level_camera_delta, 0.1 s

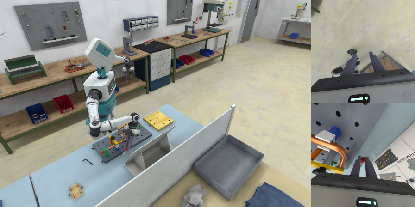R -243 1086 981, -25 87 -43, 86 0 -51, 17. L -336 964 1945, 0 100 0, 100 0 9, 50. Base. Camera 1147, -1 56 83, 100 2 0

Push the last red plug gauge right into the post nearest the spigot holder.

R538497550501497500484 L500500500500500500500
